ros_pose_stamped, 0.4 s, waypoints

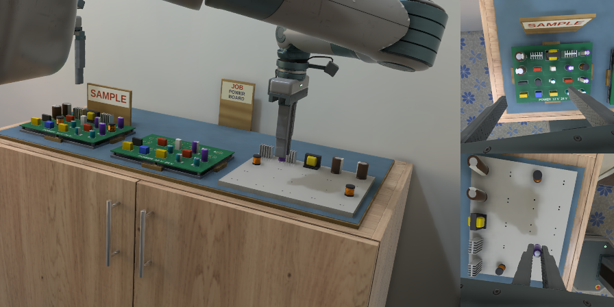R 528 -385 101, 0 0 -100, -100 9 0, 16. L 618 283 169, 0 0 -100, 0 -100 0, 128. Base. Camera -573 -622 446, 90 30 -31, 33 -94 8
right_pose: {position: {x: 0.5279, y: -0.3853, z: 0.1006}, orientation: {x: 0.673, y: -0.740, z: -0.001, w: 0.002}}
right_gripper: {position: 0.0158}
left_pose: {position: {x: 0.6176, y: 0.2828, z: 0.1685}, orientation: {x: -1.000, y: 0.000, z: 0.001, w: 0.000}}
left_gripper: {position: 0.1280}
base: {forward: 0.0000, left: 0.0000, turn_left: 0.000}

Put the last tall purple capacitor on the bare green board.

right_pose: {position: {x: 0.6210, y: -0.2227, z: 0.0962}, orientation: {x: 0.673, y: -0.739, z: 0.000, w: 0.000}}
right_gripper: {position: 0.0119}
left_pose: {position: {x: 0.6172, y: 0.2833, z: 0.1687}, orientation: {x: -1.000, y: 0.000, z: 0.001, w: 0.000}}
base: {forward: -0.0001, left: -0.0001, turn_left: 0.000}
